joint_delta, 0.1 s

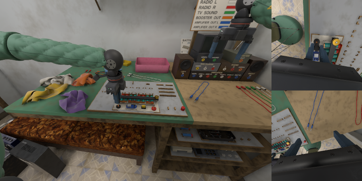R joints 100 52 -70 102 -78 115 -126, 727 -306 1087, 0 0 -100, 0 -100 0, 110. L joints 122 55 -112 136 105 -81 165, 524 195 889, 0 1 -100, 100 -3 0, 19. Torso joints 455. Base. Camera 147 17 1232, 80 17 -57, 21 -98 0

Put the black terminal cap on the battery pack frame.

R500500500501500500500500 L491503497504488509504481 B500500500
